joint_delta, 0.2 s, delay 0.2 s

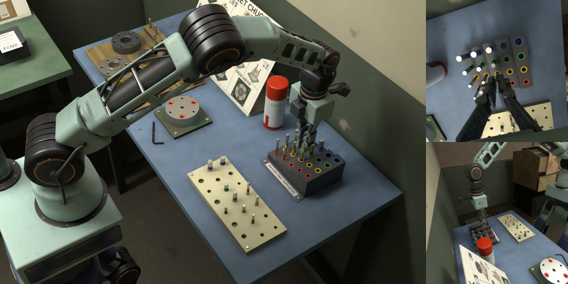R joints 21 52 25 81 -24 52 9, 616 -56 95, 1 1 -100, 0 -100 -1, 6. Torso joints 399. Base. Camera -52 -704 1080, 35 58 -74, 85 -52 -1

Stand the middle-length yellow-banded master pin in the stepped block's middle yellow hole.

R499505498500499495501494 B500500500
